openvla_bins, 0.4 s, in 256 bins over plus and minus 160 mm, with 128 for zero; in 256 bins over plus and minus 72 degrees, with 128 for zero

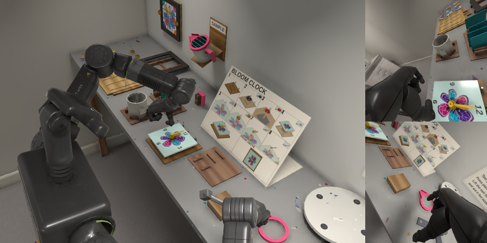R 176 299 977, 0 78 63, 56 -52 64, 61, tips 15 -5 125, 15 99 125, 6 43 74, -10 41 65, -21 39 59. L -86 4 1355, -2 77 64, 88 32 -35, 26, tips 16 -18 107, 16 -76 108, 6 -43 72, -10 -41 61, -22 -40 55. Base. Camera 979, 0 -78 -63

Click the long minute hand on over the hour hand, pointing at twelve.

128 128 128 128 128 128 162 128 128 128 128 128 128 128 128 128 128 128 128 128 128 128 106 121 119 128 128 128 74 128 128 128 128 128 128 128 128 128 128 128 131 128 127 129 128 128 128
